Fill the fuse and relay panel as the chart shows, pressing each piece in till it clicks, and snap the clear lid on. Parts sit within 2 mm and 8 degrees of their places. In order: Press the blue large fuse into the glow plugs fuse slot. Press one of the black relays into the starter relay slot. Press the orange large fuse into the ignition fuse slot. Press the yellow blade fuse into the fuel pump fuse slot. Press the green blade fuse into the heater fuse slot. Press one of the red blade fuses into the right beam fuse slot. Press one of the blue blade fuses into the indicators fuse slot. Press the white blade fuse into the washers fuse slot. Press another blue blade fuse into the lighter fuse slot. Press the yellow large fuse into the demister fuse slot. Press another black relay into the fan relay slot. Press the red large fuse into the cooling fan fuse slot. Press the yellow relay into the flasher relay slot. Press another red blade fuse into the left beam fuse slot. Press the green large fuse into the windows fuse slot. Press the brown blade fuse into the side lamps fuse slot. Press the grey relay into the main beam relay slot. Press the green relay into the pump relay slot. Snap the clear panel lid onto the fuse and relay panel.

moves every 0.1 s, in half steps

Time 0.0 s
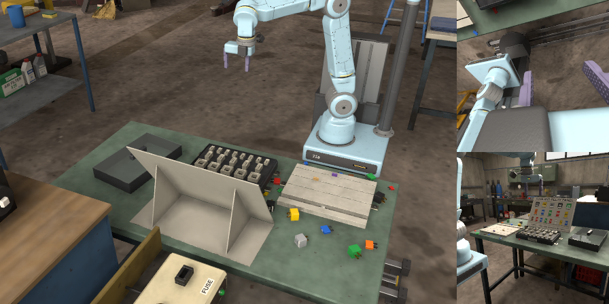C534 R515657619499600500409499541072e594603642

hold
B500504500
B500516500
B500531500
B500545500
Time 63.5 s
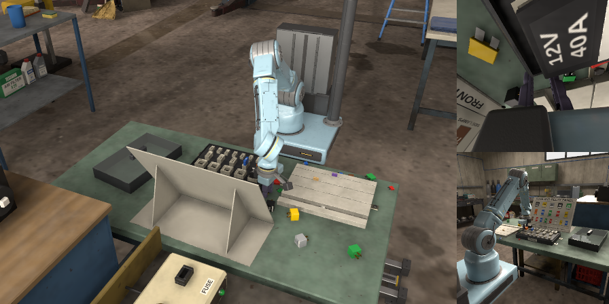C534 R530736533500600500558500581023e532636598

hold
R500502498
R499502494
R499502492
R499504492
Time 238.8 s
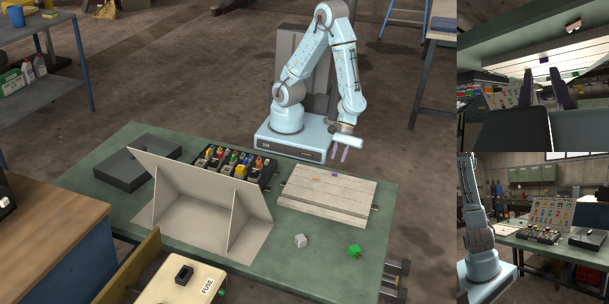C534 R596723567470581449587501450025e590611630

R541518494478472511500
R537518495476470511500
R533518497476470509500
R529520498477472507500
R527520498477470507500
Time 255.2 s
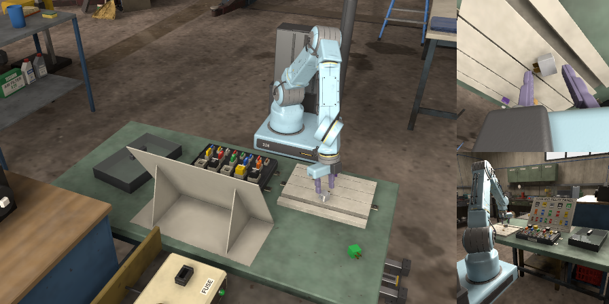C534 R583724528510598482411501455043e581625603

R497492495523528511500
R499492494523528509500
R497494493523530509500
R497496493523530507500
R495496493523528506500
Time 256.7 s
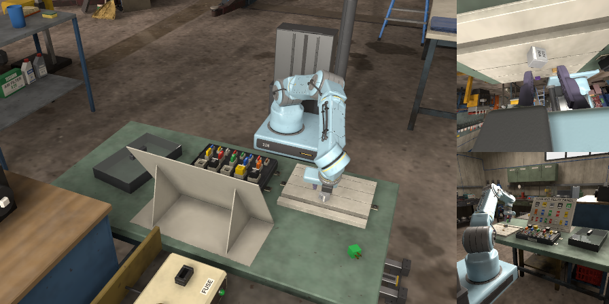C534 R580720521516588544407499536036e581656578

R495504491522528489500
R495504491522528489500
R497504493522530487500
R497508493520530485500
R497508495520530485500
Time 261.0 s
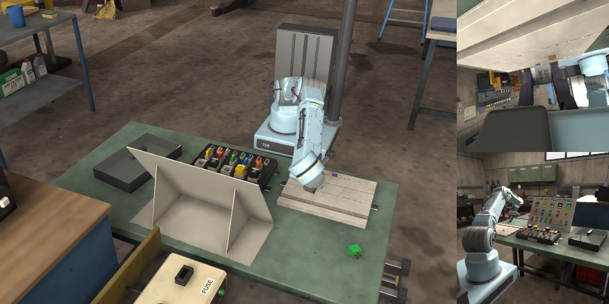C534 R572718525534577554415500553027e566660575

R465478517480470511500
R461476520480470511500
R458478522478470509500
R454480522478470509500
R450480525479470507500
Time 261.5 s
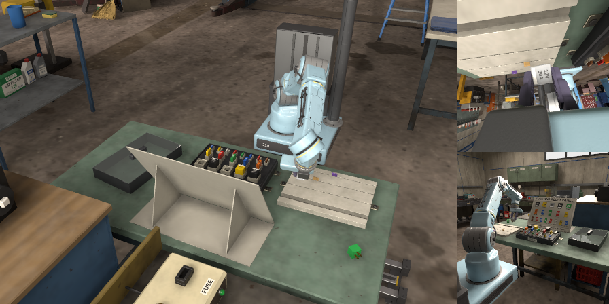C534 R560712531512589544404500527027e569645584

R448480527479470505500
R441480530477468505500
R439480531477468503500
R439482531478470501500
R437484531478470501500
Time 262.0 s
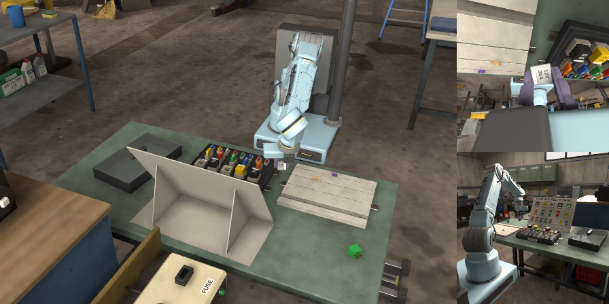C534 R545708539500597526400501498027e565629597

R434484533476470498500
R434486533476470498500
R434490533478470497500
R437492531479470495500e469468546
R439494531477470493500
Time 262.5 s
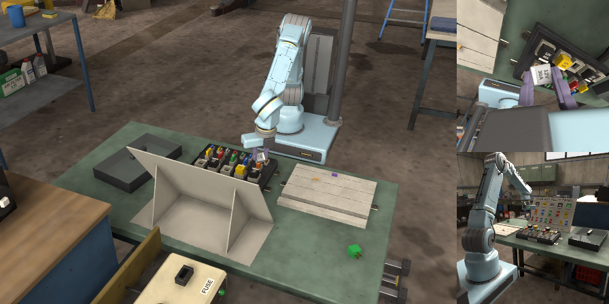C534 R527705548499600504405500470027e557618611

R441496530479470493500
R445500528479470491500
R448502527479470489500
R452504525480472487500
R456508522482472487500
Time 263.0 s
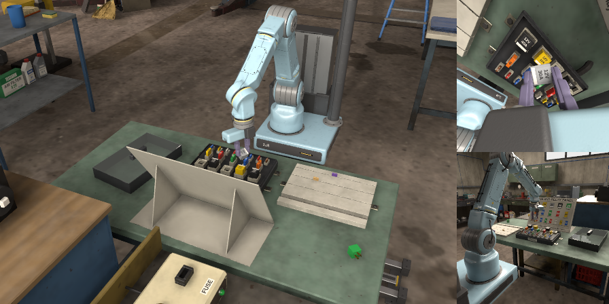C534 R513705555510599486417501444027e545613621

R459512518482470485500
R463514519482470485500
R467518517482470483500
R472520514485468482500
R476522513485470482500
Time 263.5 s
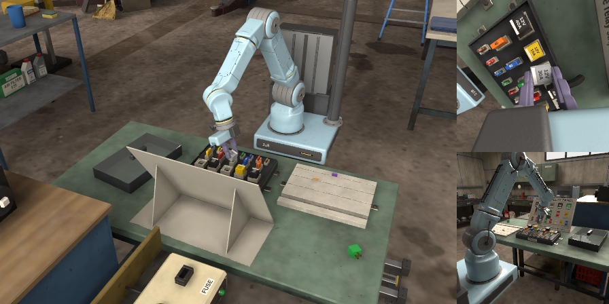C534 R504710559530593477437501423027e530616625

R478524511485470482500
R480526511487470480500
R483526508489472480500
R487518506492478485500
R491510505495486491500
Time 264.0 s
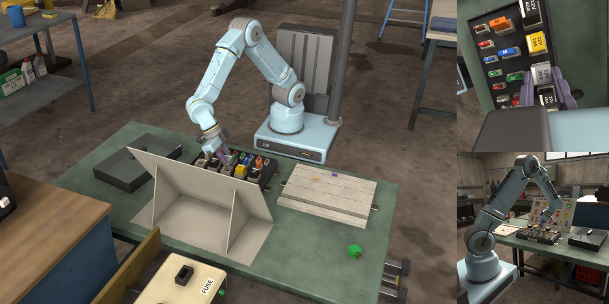C534 R499716562549584477457501410027e515624625

hold
R500502500
hold
hold
R500508500498500498500
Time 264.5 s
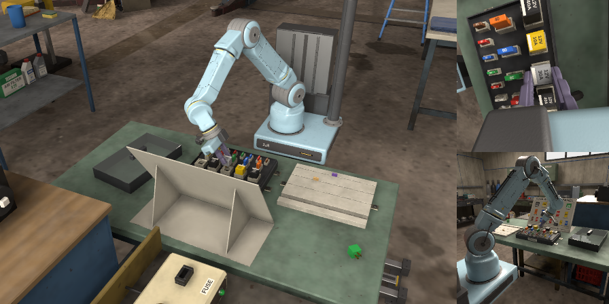C534 R499716562550583477458501409027e513625625

R502516500
R500516500498500500500
R500512500e501504492
R500512500
R502516498
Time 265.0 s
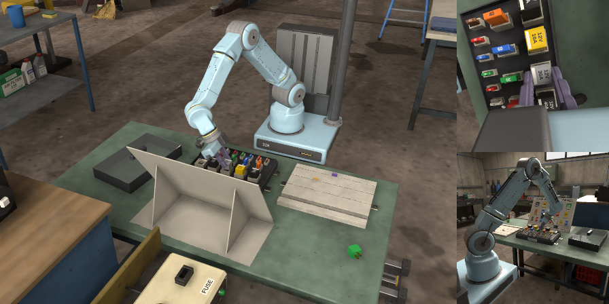C534 R499720562551583476458500409027e512626623

R502520498
R502524498
R502524498
R502524498
R502514498
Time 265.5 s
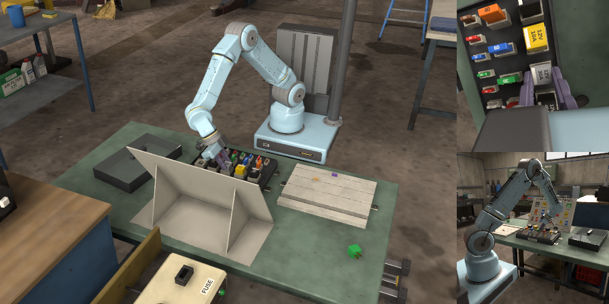C534 R499722562551583476458499409027e511627623

R502508498
R502506498
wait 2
R502506498502500500510
R502506498502500500509
hold
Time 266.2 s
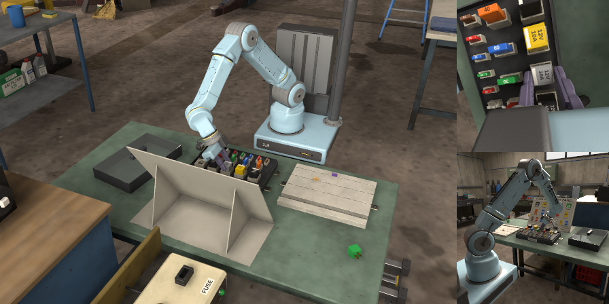C534 R499723562551583477458500409036e511628623

hold
R500500500
R500496502
R502482502
R502466500
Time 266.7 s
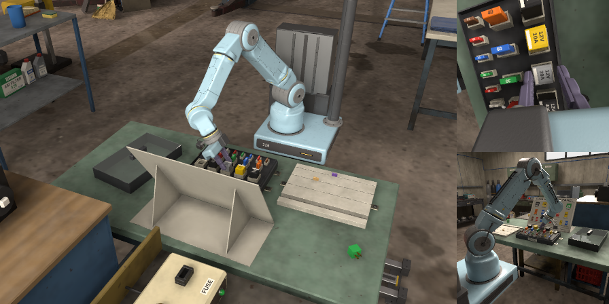C534 R500720562550583477458500409036e512627623

R504464499502494502500
R509476495503484509500
R513486492504476515500
R520488491505472519500
R522490489507470519500
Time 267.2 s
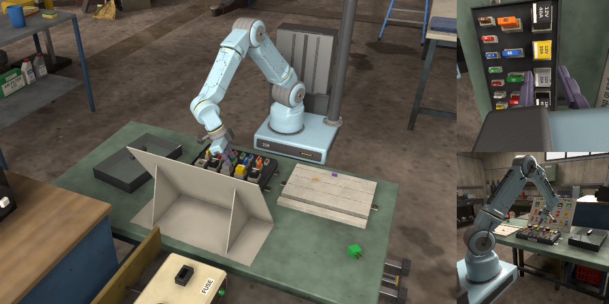C534 R503715560544589489476499403036e518624622

R524490487505468521500
R526492486503468521500
R532492487501468520500
R535494483501470520500
R537492481501470520500
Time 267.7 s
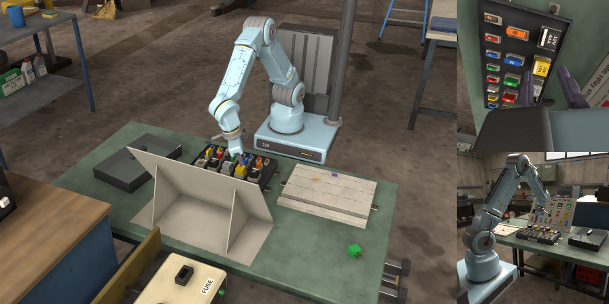C534 R511712556527596501505500400036e527621619

R542494478499470520500
R546496477497470520500
R551496473495468521500
R553496469495468521500
R556498464493470519500
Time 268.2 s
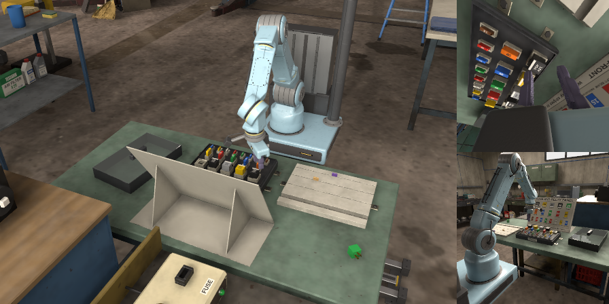C534 R524711549507600503533500406036e537619616

R559502460493470519500
R563502457491468519500
R564504453489468519500e548504479
R565506447489470517500
R565508443487470516500
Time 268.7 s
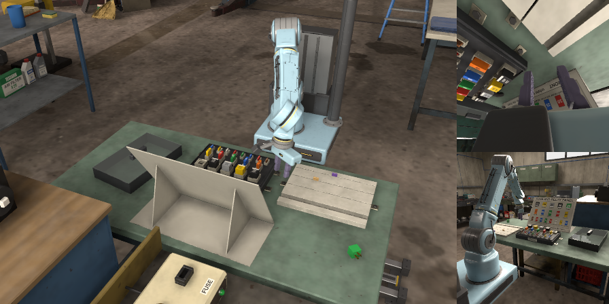C534 R542712536491599494559500419036e549620610

R562508438487470516500
R560508434485468516500
R559510428483468516500
R557510428484470514500
R556510425484470512500
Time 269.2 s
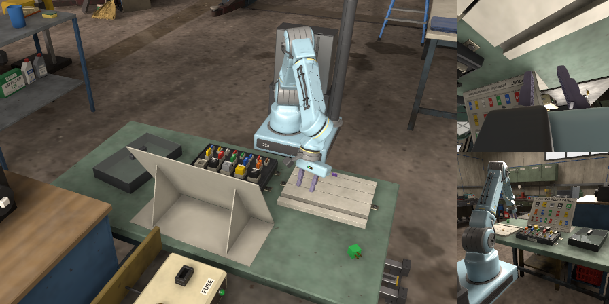C534 R558715517481595476579501439036e559625601

R552512423482468511500
R550512424482468511500
R545512426480468509500
R541514427481468507500
R538514433481470507500
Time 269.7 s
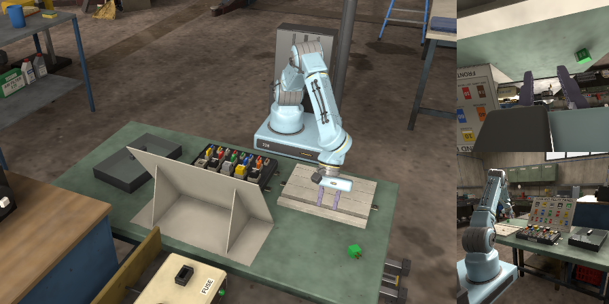C534 R570718497483588455593501464036e565634592

R534514434479470507500
R531514440479470505500
R526514445479468503500
R524514449479468503500
R519514452478470501500
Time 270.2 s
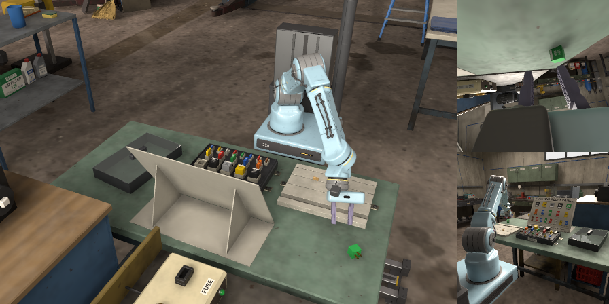C534 R578722482494577436600501492036e567643585

R518516458478468499500
R515516464478468499500
R513516468478470497500
R513518470481470495500
R510516471481468495500
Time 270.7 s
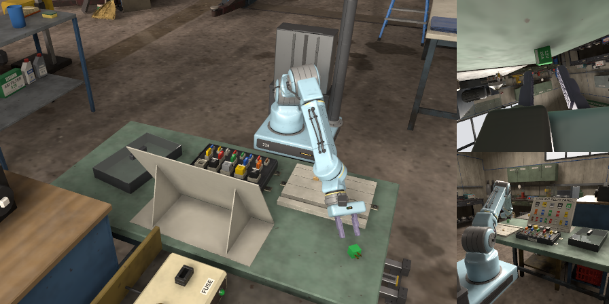C534 R583726473516563424598500521036e562650580

R507514479482474495500
R506508487486482496500
R505502493492490497500
hold
hold
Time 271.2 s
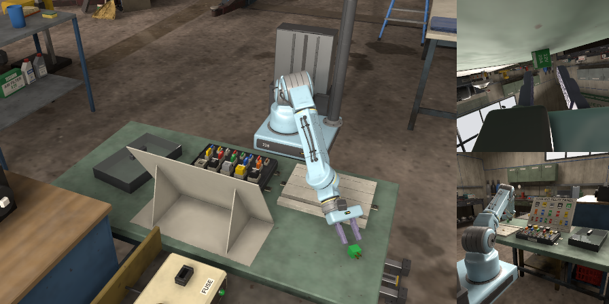C534 R584728470527556422595500532036e557656577

hold
hold
R503504490
R507508481500502500500
R507516481
R506518489
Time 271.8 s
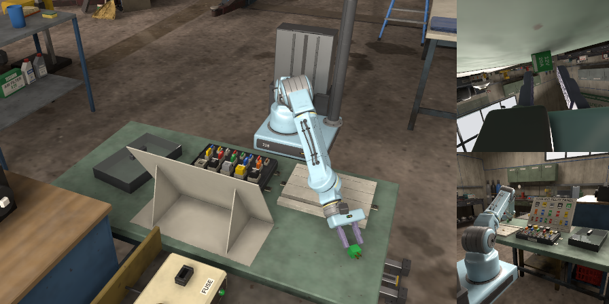C534 R585730467526556422595500532036e556659575

R503520494
R500520498
R500512500
R498504500
R500502500
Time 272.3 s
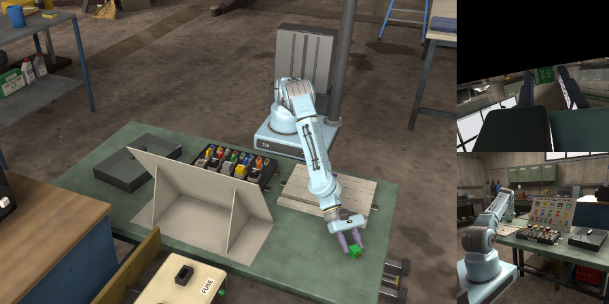C534 R585733466526556421595500532036e558662574

R500502500500500500464
R500500500
hold
hold
hold
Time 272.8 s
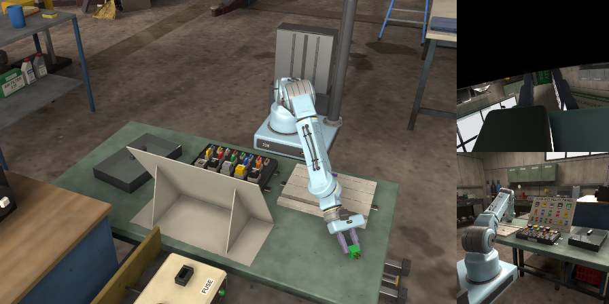C534 R585734466526556422595500532027e558662574

hold
hold
hold
R500488500
R500478500502502500500
R493476507508510503500
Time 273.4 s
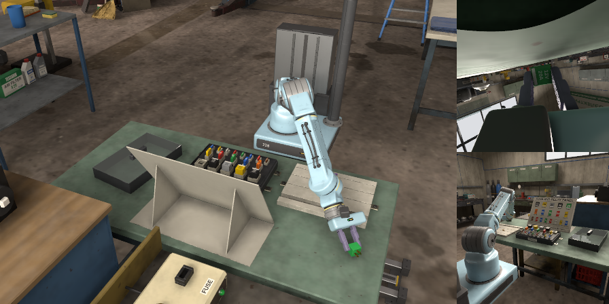C534 R585731466525557422595500530027e557661575

R484480514514520504500
R483480520518528505500
R477480521519530505500e528466516
R474480524522532503500e520470515
R472480528522532501500e510474514
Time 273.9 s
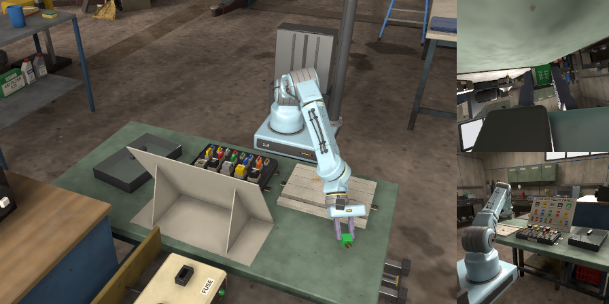C534 R579725472503571429600500504027e562653578

R469480532522532501500e506476515
R464480535522532501500
R460480539520532499500
R455482542521532497500
R450482547521532495500
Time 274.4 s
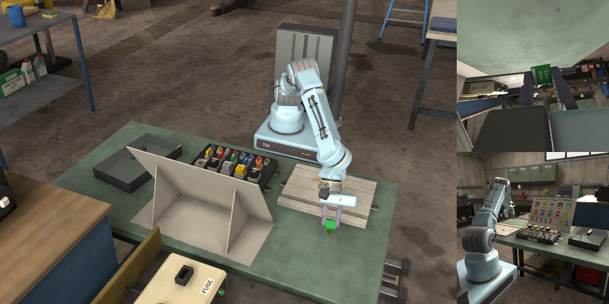C534 R568720483486583446597500475027e562646583

R446482553521532493500
R439482558521532493500
R434482561521532493500
R432482565520532491500
R427484568518532489500
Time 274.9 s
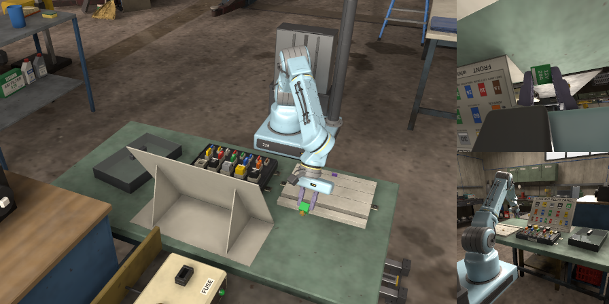C534 R552715499480593468585500448027e555638589

R425486570518530489500
R425486570518530489500
R425486572516530488500
R427488570514528488500
R425488570514528488500
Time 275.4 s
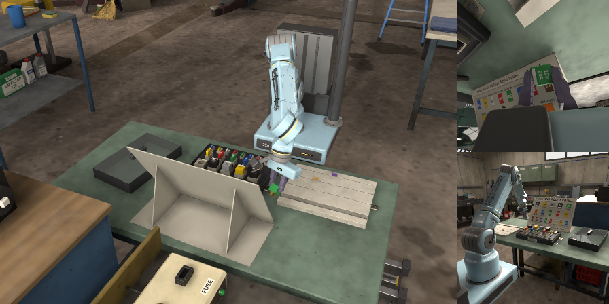C534 R532712518485598487568501427027e544630599

R425488570512528486500
R427490570512528486500
R427490570513528484500
R429490568511528483500
R427490568511530483500
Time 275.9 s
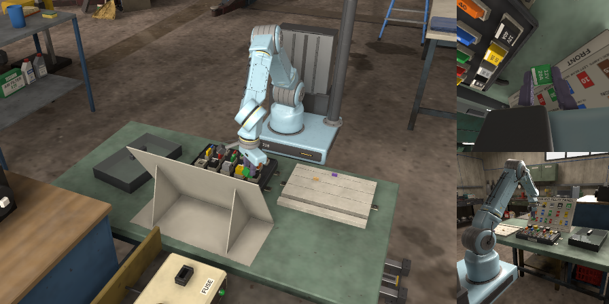C534 R512709537498600499547500412027e533625609

R429490568509530481500
R431492567509532481500
R434492563507532481500
R439494558507530479500
R443496554505530479500
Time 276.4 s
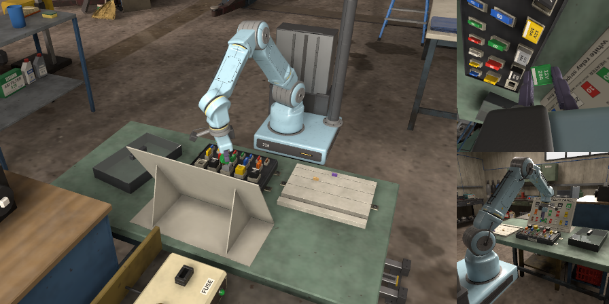C534 R494707554517598504519501402027e521624618

R448498549503532478500
R455500544503532480500
R458504540501532480500
R462506537499532478500
R465510531499530478500
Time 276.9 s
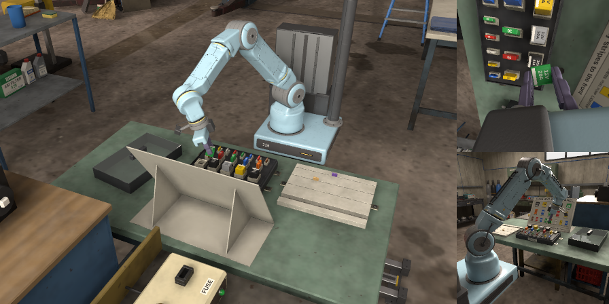C534 R483708566537593497490501401027e511627625

R470518528497530479500
R474526526497532479500e469512518
R476530525495532481500e471514516
R479532519495530481500
R483524516494522485500
